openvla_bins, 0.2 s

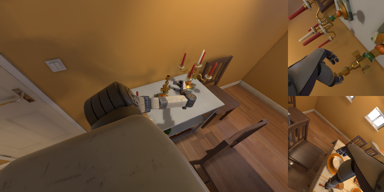R 557 379 47, 0 64 77, 92 -31 26, 96, tips 15 -12 123, 21 106 124, 4 106 125, -13 107 122, -28 104 102. L 234 -94 843, -70 -42 58, -71 49 -50, 46, tips 15 -16 125, 24 -77 126, 6 -77 125, -10 -40 66, -21 -39 60. Base. Head 66 50. Camera 1601, 0 -64 -77

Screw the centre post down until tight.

128 128 128 128 128 128 255 128 128 128 128 128 128 128 128 128 128 128 128 128 128 128 130 134 133 145 119 122 123 128 128 128 128 128 128 128 128 128 128 128 128 128 128 128 128 128 128 128 128
